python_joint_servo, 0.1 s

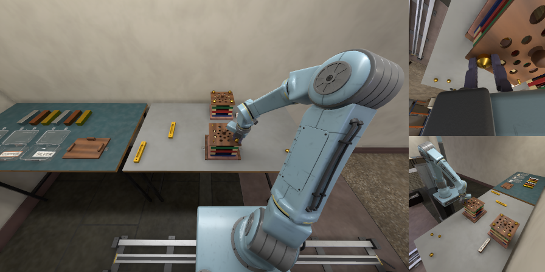R joints 30 28 38 122 -38 45 -126, 471 1 161, 0 1 -100, 63 77 0, 24. Torso joints 508. Base. Camera 18 184 713, 66 0 -75, 0 -100 0
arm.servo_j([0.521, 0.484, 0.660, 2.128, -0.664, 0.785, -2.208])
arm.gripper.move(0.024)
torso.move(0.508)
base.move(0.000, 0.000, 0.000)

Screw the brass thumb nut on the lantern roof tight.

arm.servo_j([0.420, 0.453, 0.540, 2.135, -0.565, 0.758, -1.786])
arm.gripper.move(0.015)
